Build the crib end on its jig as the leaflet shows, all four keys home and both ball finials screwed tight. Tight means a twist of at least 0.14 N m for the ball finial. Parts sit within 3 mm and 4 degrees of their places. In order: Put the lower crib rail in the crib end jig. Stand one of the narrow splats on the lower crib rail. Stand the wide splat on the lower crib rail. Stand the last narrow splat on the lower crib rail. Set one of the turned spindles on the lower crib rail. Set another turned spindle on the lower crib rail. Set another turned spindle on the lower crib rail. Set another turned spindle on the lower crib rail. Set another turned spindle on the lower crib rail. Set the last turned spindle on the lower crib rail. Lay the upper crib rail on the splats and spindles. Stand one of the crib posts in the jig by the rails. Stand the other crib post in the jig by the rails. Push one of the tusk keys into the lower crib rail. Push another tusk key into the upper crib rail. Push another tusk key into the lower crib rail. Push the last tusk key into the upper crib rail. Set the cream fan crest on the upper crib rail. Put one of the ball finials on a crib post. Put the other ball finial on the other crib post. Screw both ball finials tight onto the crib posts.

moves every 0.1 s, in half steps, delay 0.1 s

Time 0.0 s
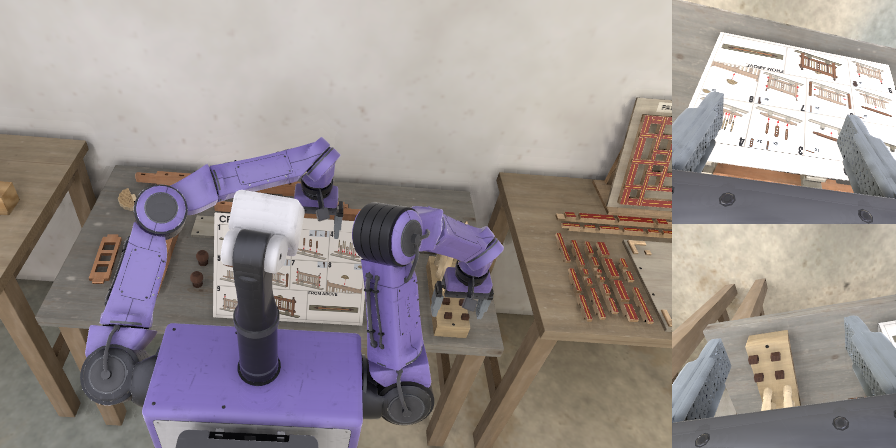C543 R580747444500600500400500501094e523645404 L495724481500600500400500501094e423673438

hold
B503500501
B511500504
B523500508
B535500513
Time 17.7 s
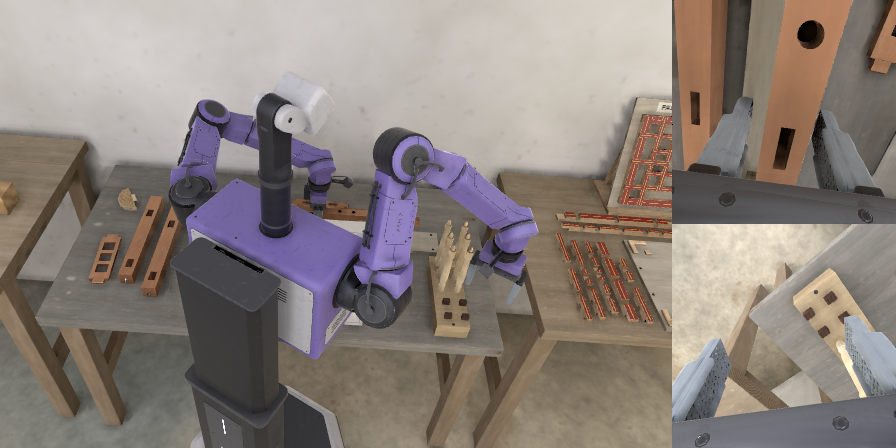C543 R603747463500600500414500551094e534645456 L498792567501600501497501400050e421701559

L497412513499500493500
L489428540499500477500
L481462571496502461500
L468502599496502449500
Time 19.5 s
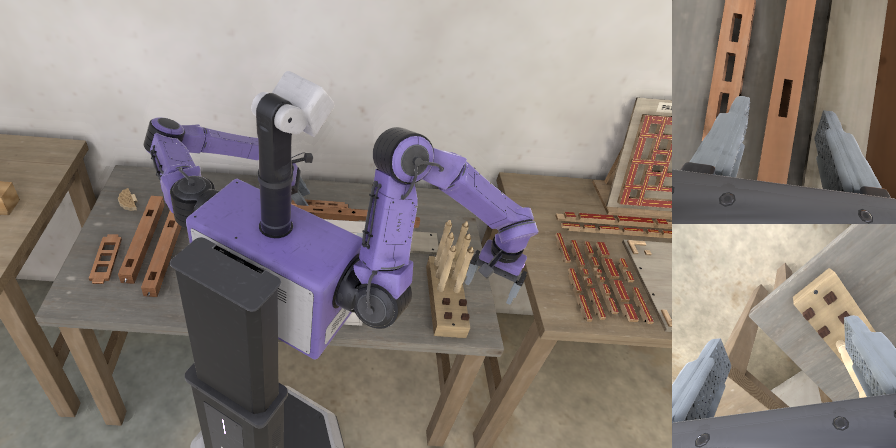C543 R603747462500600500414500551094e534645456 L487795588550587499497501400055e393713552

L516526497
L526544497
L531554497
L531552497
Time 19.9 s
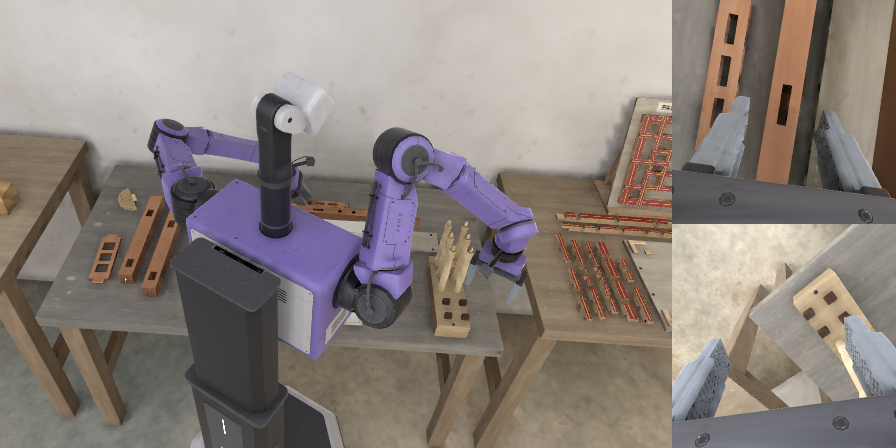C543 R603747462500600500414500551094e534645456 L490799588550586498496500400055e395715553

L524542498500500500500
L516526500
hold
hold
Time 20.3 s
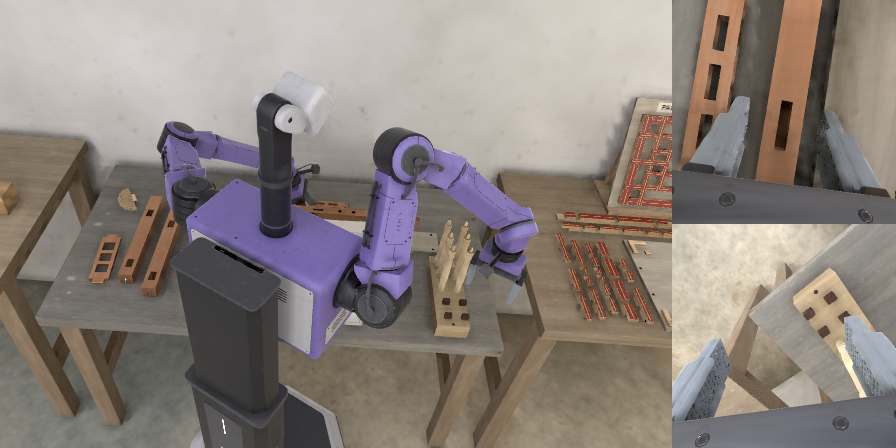C543 R603747462500600500414500551094e534645456 L494805588550586498496500400055e400718555

L500502500
hold
L500500500500500500460
L500500500500500500460
L500500500500500500460
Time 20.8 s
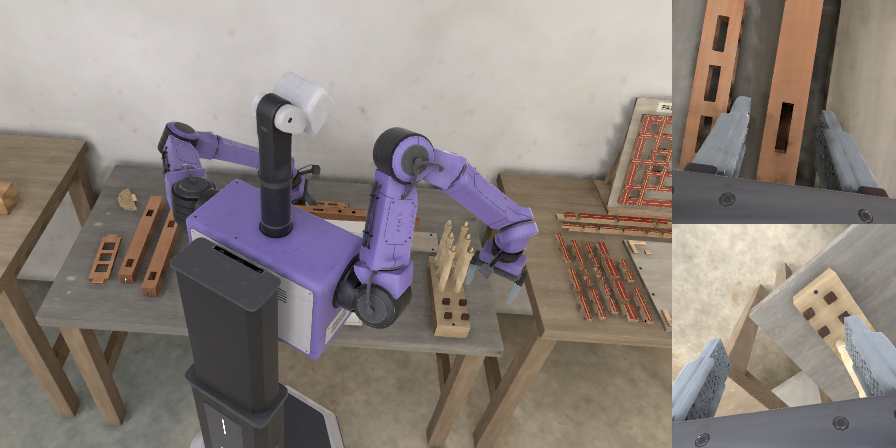C543 R603747462500600500414500551094e534645456 L494806588550586498496500400038e401718555

L500500500500500500473
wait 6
L499502498
hold
hold
L499478498
L499458498
L500440500
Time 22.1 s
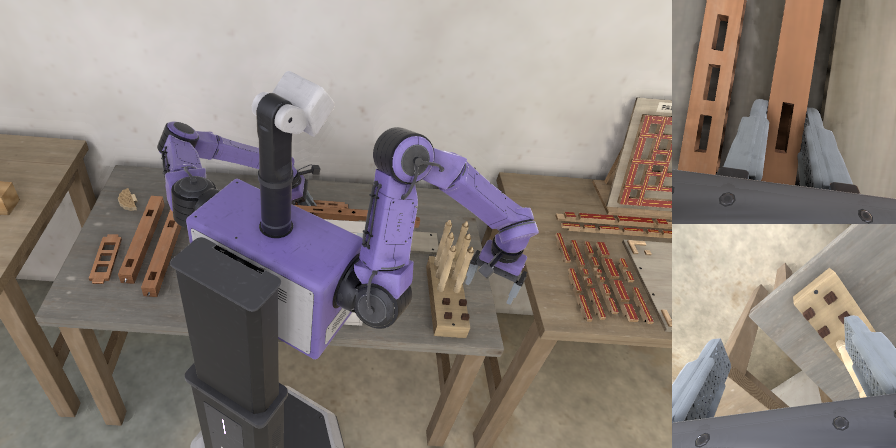C543 R603747463500600500414500551094e534645456 L493805588550587498497500400028e400718555

L501438502
L500452500
hold
hold
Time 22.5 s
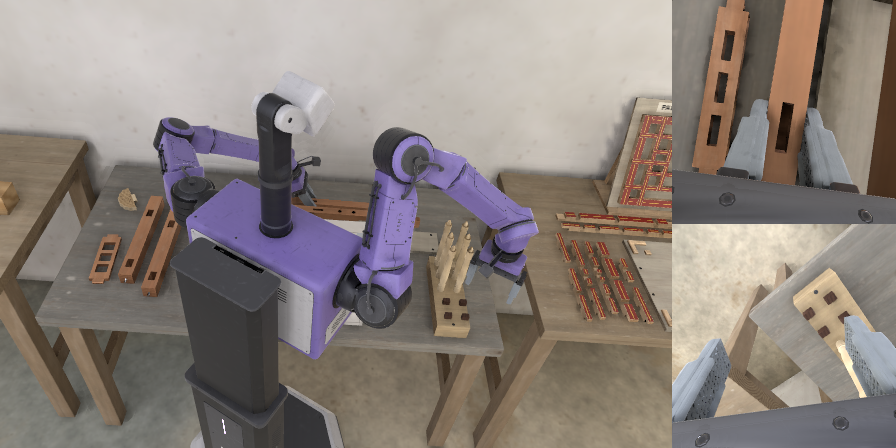C543 R603747462500600500414500551094e534645456 L494797588550587498496500400028e398714554

hold
hold
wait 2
L513494518
L526492541
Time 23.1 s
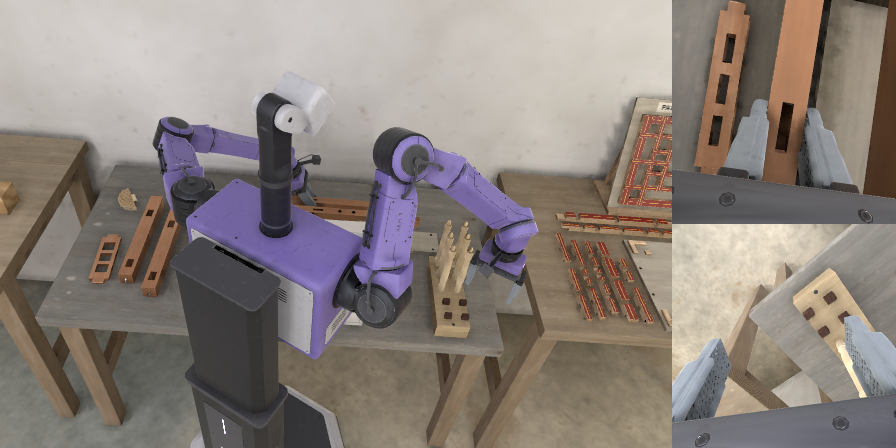C543 R603747463500600500414500551094e534645456 L494796588550587498496500400028e398714554

L548488572
L562488596
L574488613
L577496613
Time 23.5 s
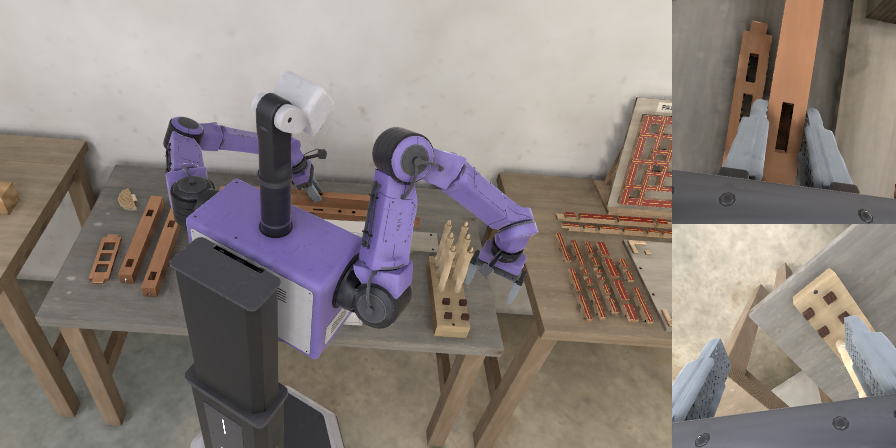C543 R603747463500600500414500551094e534645456 L499795597550587497496499400028e406715557

L562516589
L543540561
L521552532
L507550515
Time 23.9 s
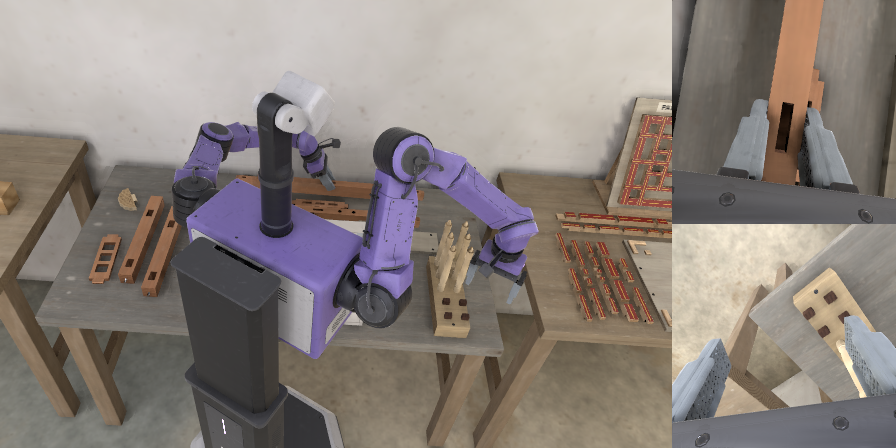C543 R603747463500600500414500551094e534645456 L510799613550586497496499400028e428723558

L501540504
L498530501
hold
hold
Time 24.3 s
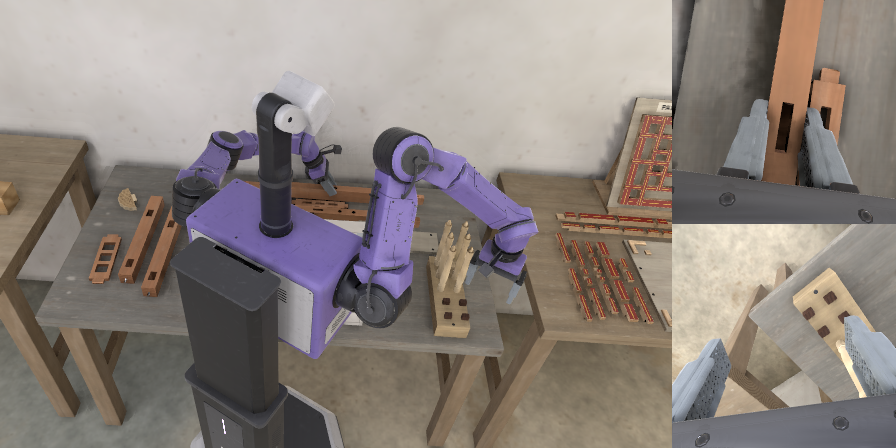C543 R603747463500600500414500551094e534645456 L511805614550586498496500400028e430726558

hold
hold
hold
L500502500500500500522
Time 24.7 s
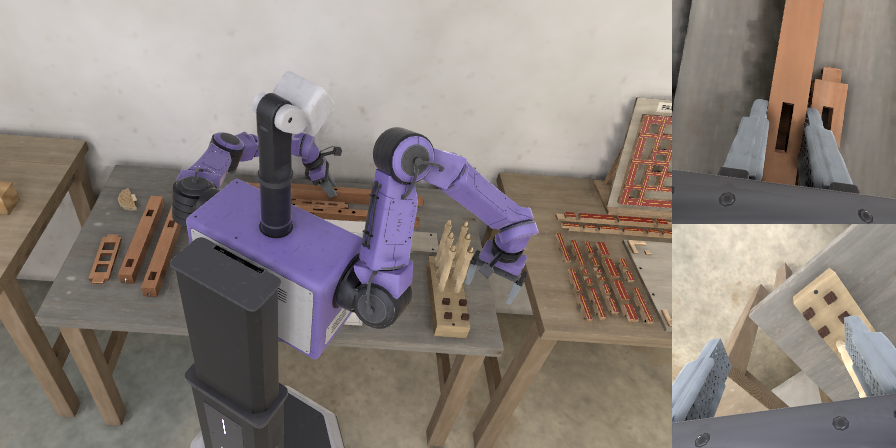C543 R603747462500600500414500551094e534645456 L511806614550586498496500400028e431727558

hold
hold
hold
hold
hold
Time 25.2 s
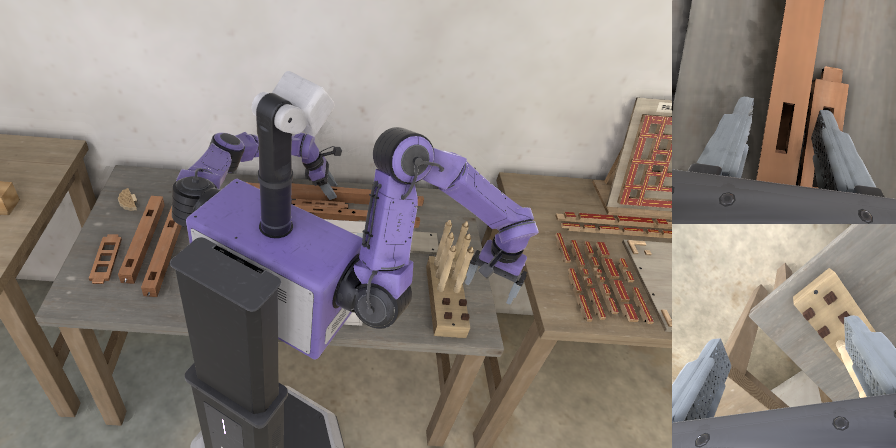C543 R603747462500600500414500551094e534645456 L511806614550586498496500400050e431727557

L494490499
L484472500
L470448499
L460424492
L462410467499500496500
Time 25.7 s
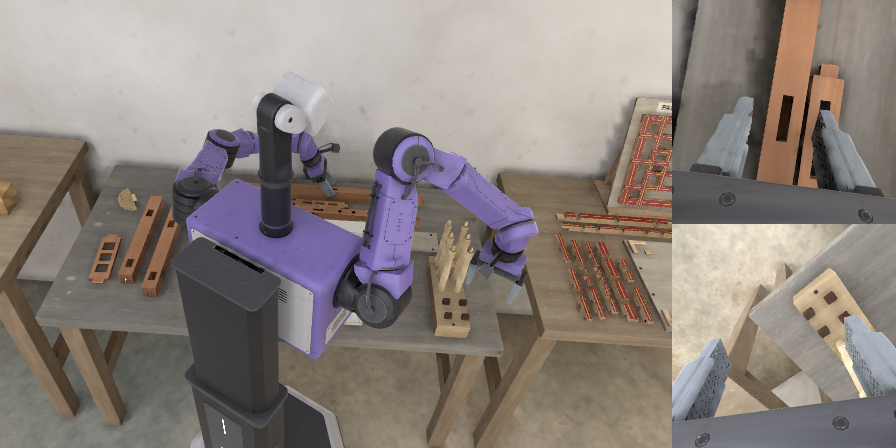C543 R603747463500600500414500551094e534645456 L508802614550586498496500400050e428724558

L475406427499500493500
L491412390498502488500
L505420366500502487500
L512430352498502488500
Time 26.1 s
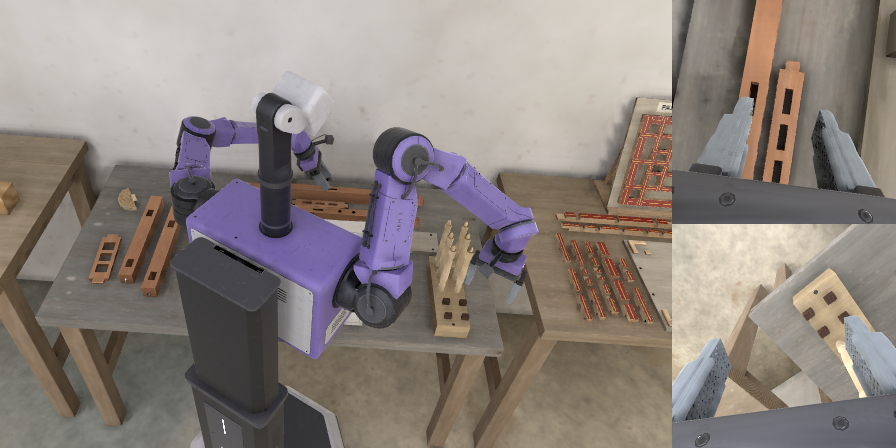C543 R603747462500600500414500551094e534645456 L505786601554584499497501400050e408714558

L517438345498502488500
L517450340499504490503
L519460338499504490500
L519478336499504490500
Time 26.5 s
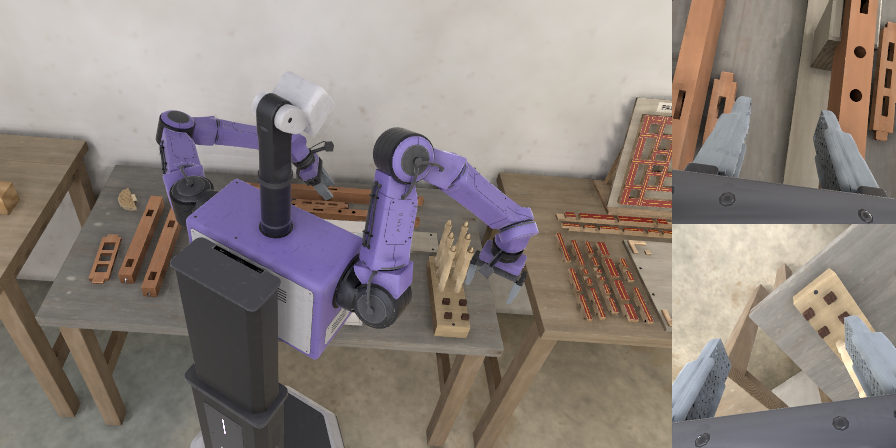C543 R603747462500600500414500551094e534645456 L507778580558581499496501400053e400710555

L520500337497502490500
L522534349497502490500e498518501
L523568369497502490500e517540504
L524598394497502490500
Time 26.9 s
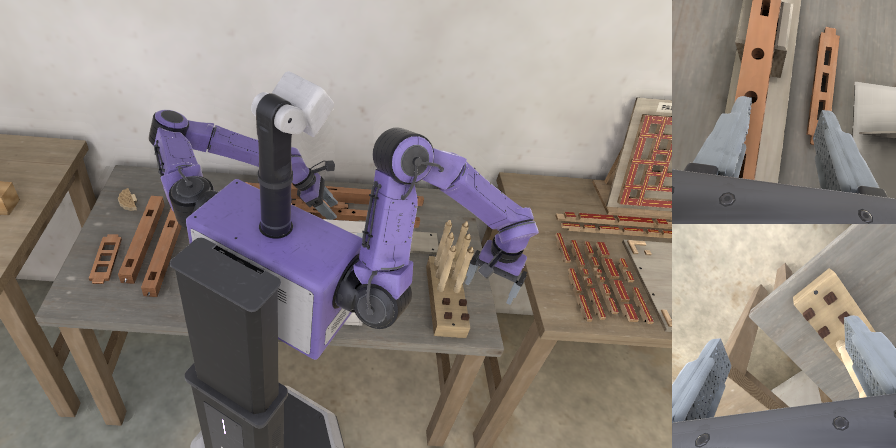C543 R603747462500600500414500551094e534645456 L510779556562578498495501400053e396709554

L523616421
L518614446496500493500
L511594467498500494500
L507564481
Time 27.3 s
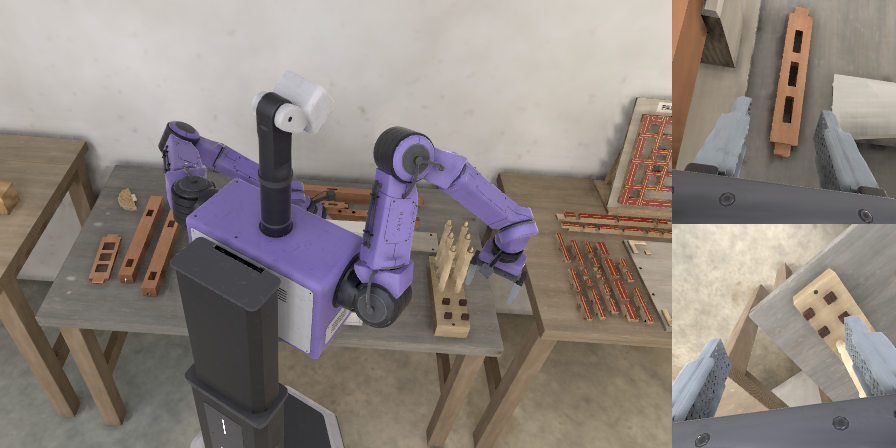C543 R603747462500600500414500551094e534644456 L513796544566575496495500400053e401718555

hold
hold
L499506498
hold
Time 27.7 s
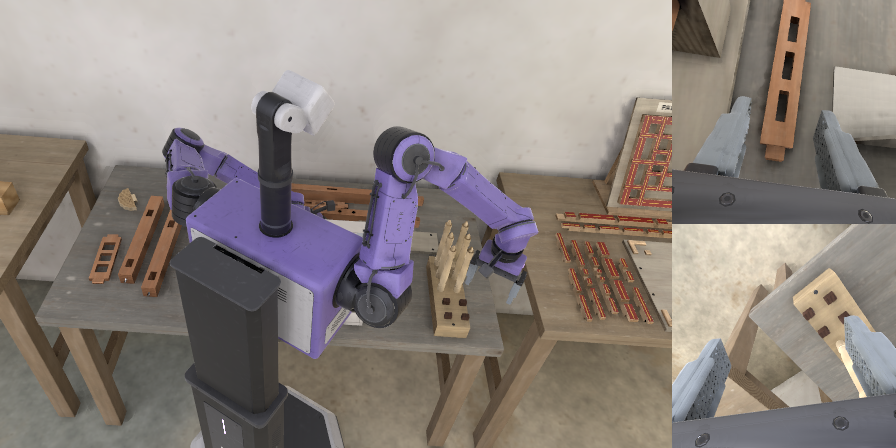C543 R603747462500600500414500551094e534644456 L514802542567574496494500400053e403723555

hold
hold
L508510501
L518520500
L531532500
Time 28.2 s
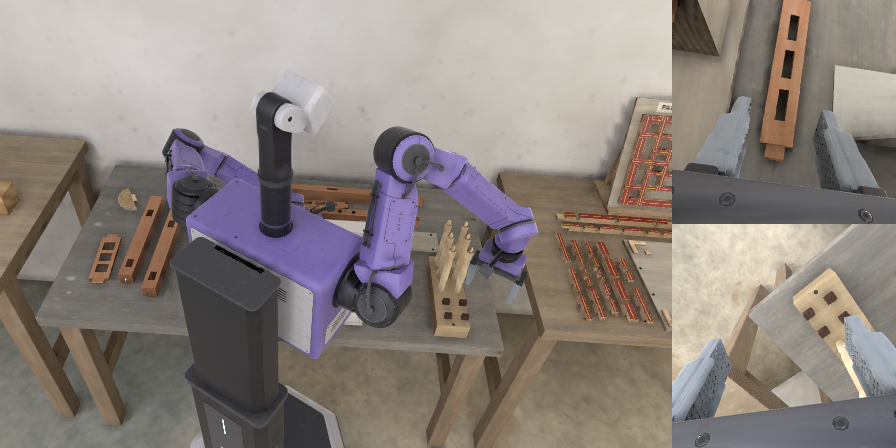C543 R603747462500600500414500551094e534644456 L514802542567575496495500400053e403723555

L537540498
L536538499
L528530500
L518520500
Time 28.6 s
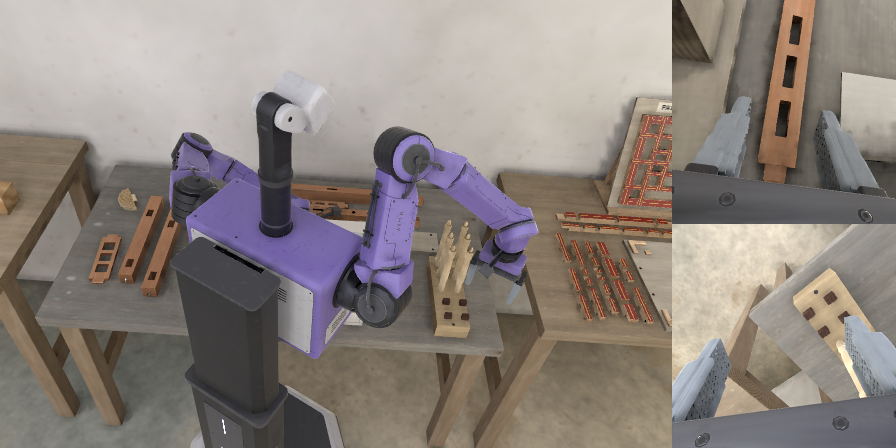C543 R603747462500600500414500551094e534644456 L520809542566575496494500400053e411728556

L512512498
L504508499
hold
hold
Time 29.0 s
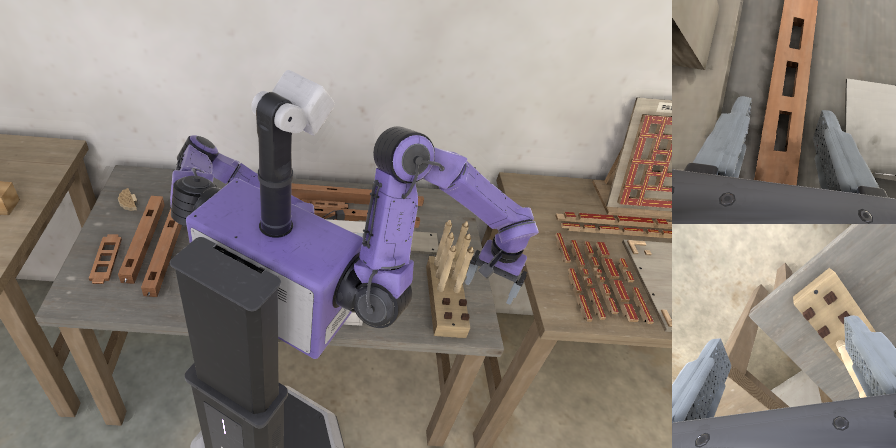C543 R603747462500600500414500551094e534644456 L522811542567575496494500400053e412729556

hold
L501500502500500500460
L501500502500500500460
L500500500500500500460
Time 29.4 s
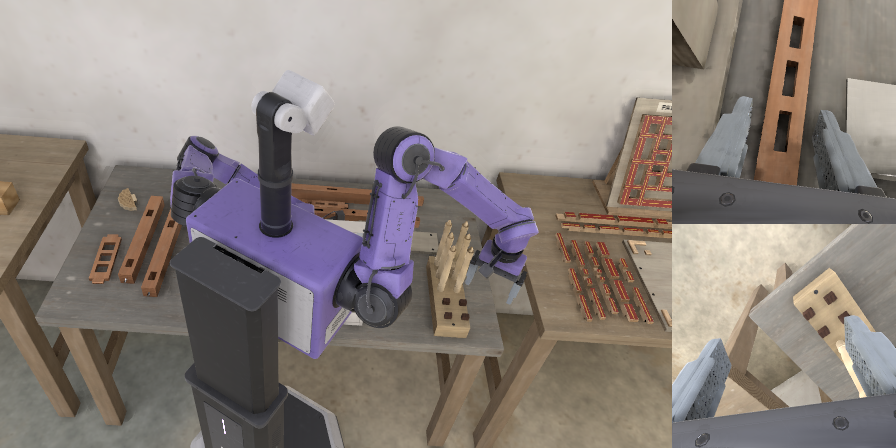C543 R603747462500600500414500551094e534644456 L522811542567575496495500400035e412730556

L500500500500500500490
L500500500500500500490
L500500500500500500490
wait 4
L499478498
L499454498498498501500
L493418501491492508500
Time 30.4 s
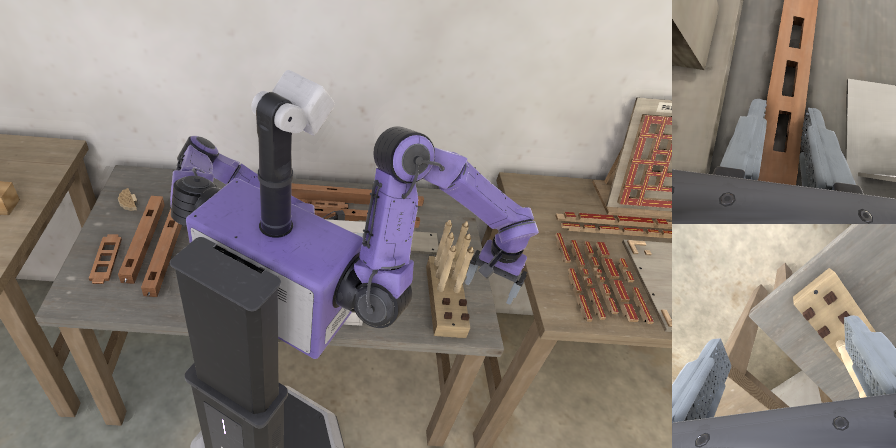C543 R603747462500600500414500551094e534644456 L522811542567574496495500400031e412729556

L486390502482484515500e478430511
L470368504472476523500
L455358506466470528500
L438356510462466532500
